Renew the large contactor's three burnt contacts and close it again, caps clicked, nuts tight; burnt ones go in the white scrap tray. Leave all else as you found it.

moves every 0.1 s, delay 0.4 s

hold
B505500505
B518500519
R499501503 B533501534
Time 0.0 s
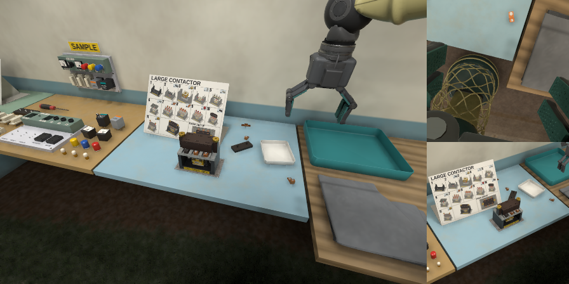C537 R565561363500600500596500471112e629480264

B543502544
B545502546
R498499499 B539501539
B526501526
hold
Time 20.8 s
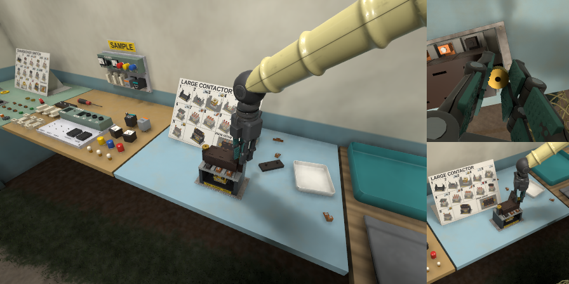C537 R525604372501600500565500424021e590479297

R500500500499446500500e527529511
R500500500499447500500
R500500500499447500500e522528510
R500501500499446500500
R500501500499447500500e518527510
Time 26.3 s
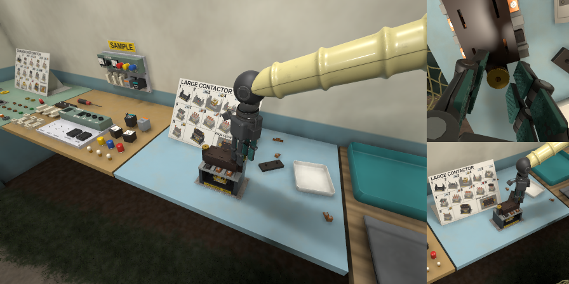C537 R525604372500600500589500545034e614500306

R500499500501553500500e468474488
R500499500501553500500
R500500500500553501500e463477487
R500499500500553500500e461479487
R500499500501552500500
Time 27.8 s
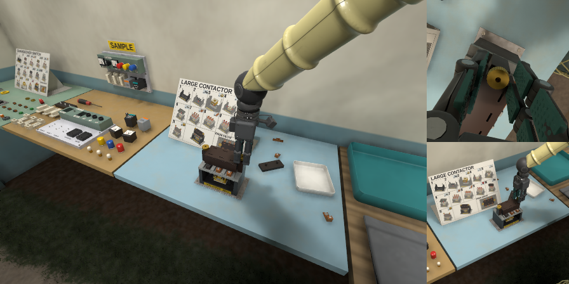C537 R525604372500600500472500404034e569470291

R500500500500458500500
R500500500500449500500e543519513
R500500500499447499500
R500500500499447500500e542525515
R500500500499447500495e542527514
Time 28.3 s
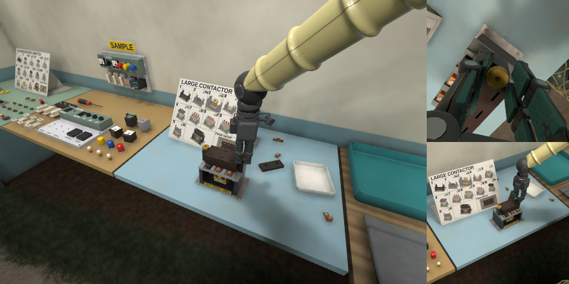C537 R525604372500600500501500400022e574471292

R500500500499447500500
R500500500499447500500e534528513
R500500500499447500500
R500500500499447500500e529528512
R500500500499447500500
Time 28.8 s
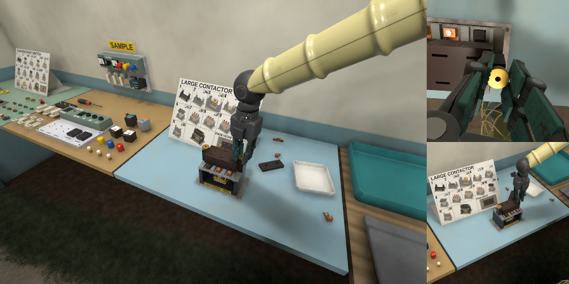C537 R525604372501600500586500449021e596483299

R500500500499447500500e524528511
R500501500499446500500
R500501500499447500500e519527509
R500501500499447500500
R500501500499447500500e516525508
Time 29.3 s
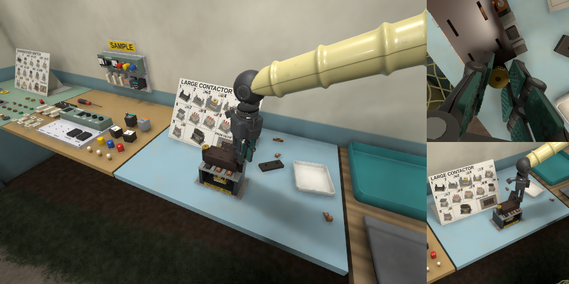C537 R525604372501600500589499546021e612497305

R500501500499447500500
R500500500499447500500e512524508
R499500500499447500500
R499500500499447500500e510523507
R499500500499448500500
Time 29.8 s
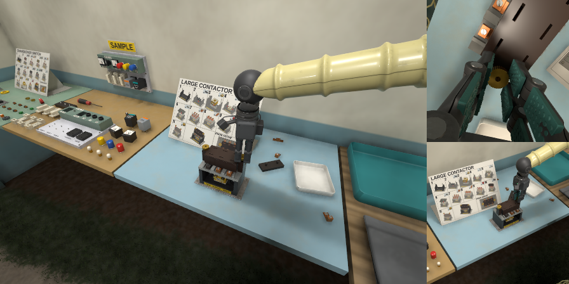C537 R525603372501600500506500600021e622511310

R499500500499449500500e508520506
R499500500500449500500
R499500500499448500500e506519506
R499500500499449500500
R499500500500450500500e505518505
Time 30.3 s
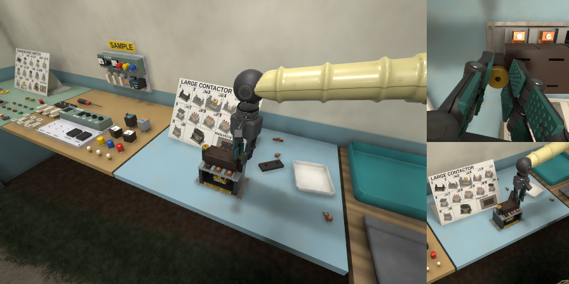C537 R525603372500600500419500559021e627523314

R499500500500453500500
R499500500499460500500e502513504
R499500500500472500500
R499500500500487500500
hold
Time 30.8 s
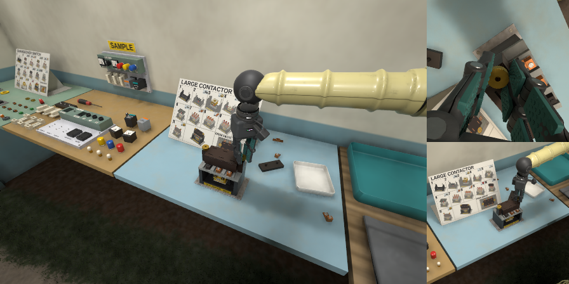C537 R525603372500600500406500466021e631534317

hold
R499500500500506500513
R499500500500514500500e499498500
R499500500500529500500
R500500500500543500500e497486496
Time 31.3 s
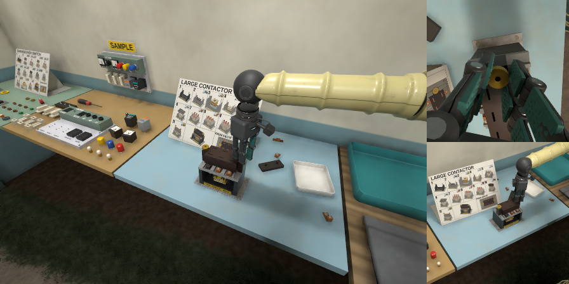C537 R525603372500600500423501437021e631537318

R500499499500549500500e497485495
R499500499501551500500e496485496
R500500500501552500500
R500500500500552501500e495482494
R500499500500552500500e494483495
